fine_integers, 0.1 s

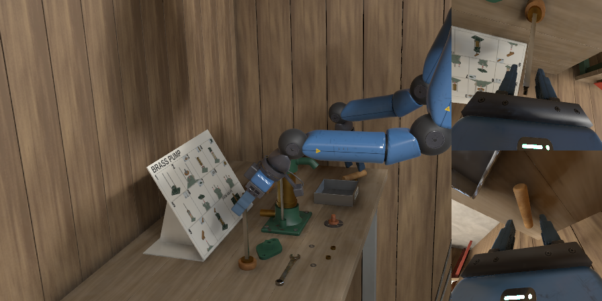R 462 -417 847, -20 -28 -94, 82 -57 0, 52. L 639 304 954, 64 4 -77, -6 100 0, 39. Base. Camera 141 1584 1497, 37 -89 -27, -93 -37 -6
46250,-41678,84718,26083,13711,-4638,5163,63868,30413,95354,-681,24422,265,3915,0,0,0

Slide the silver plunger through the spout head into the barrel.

46241,-41683,84717,26084,13711,-4639,5163,63790,30412,94819,-680,24420,270,3915,4,6,1
